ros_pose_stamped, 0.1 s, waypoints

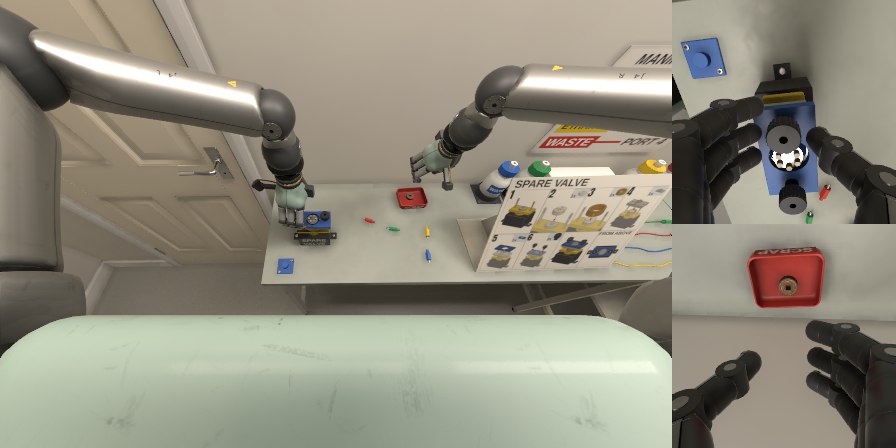R 597 -276 169, 36 -3 -93, -9 99 -6, 35, tips 0 -27 145, 23 25 146, 0 26 147, -23 25 146. L 462 106 139, 0 1 -100, 98 -18 -1, 35, tips 0 27 145, 23 -24 146, 0 -25 147, -23 -25 147. Base. Head 0 60. Camera 123 -1 680, 50 0 -87, 0 -100 0
right_pose: {position: {x: 0.5972, y: -0.2758, z: 0.1690}, orientation: {x: -0.051, y: 0.982, z: -0.023, w: 0.182}}
right_gripper: {position: 0.0354}
right_thumb: {thumb_x: 0.0000, thumb_y: -0.0271, thumb_z: 0.1451}
right_index: {index_x: 0.0230, index_y: 0.0252, index_z: 0.1461}
right_middle: {middle_x: 0.0000, middle_y: 0.0260, middle_z: 0.1470}
right_ring: {ring_x: -0.0230, ring_y: 0.0246, ring_z: 0.1462}
left_pose: {position: {x: 0.4625, y: 0.1056, z: 0.1395}, orientation: {x: -0.769, y: -0.640, z: 0.000, w: 0.004}}
left_gripper: {position: 0.0346}
left_thumb: {thumb_x: 0.0000, thumb_y: 0.0270, thumb_z: 0.1451}
left_index: {index_x: 0.0230, index_y: -0.0240, index_z: 0.1461}
left_middle: {middle_x: 0.0000, middle_y: -0.0253, middle_z: 0.1470}
left_ring: {ring_x: -0.0230, ring_y: -0.0246, ring_z: 0.1466}
base: {forward: 0.0000, left: 0.0000, turn_left: 0.000}
head: {pan: 0.000, tilt: 1.049}

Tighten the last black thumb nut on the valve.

right_pose: {position: {x: 0.5974, y: -0.2761, z: 0.1685}, orientation: {x: -0.051, y: 0.982, z: -0.024, w: 0.182}}
right_thumb: {thumb_x: 0.0000, thumb_y: -0.0272, thumb_z: 0.1451}
right_index: {index_x: 0.0230, index_y: 0.0253, index_z: 0.1460}
right_middle: {middle_x: 0.0000, middle_y: 0.0263, middle_z: 0.1474}
right_ring: {ring_x: -0.0230, ring_y: 0.0249, ring_z: 0.1463}
left_pose: {position: {x: 0.4620, y: 0.1058, z: 0.1396}, orientation: {x: -0.419, y: -0.908, z: 0.000, w: 0.003}}
left_gripper: {position: 0.0348}
left_thumb: {thumb_x: 0.0000, thumb_y: 0.0268, thumb_z: 0.1450}
left_index: {index_x: 0.0230, index_y: -0.0244, index_z: 0.1462}
left_middle: {middle_x: 0.0000, middle_y: -0.0251, middle_z: 0.1470}
left_ring: {ring_x: -0.0230, ring_y: -0.0243, ring_z: 0.1467}
base: {forward: 0.0002, left: 0.0006, turn_left: 0.000}
head: {pan: -0.002, tilt: 1.046}
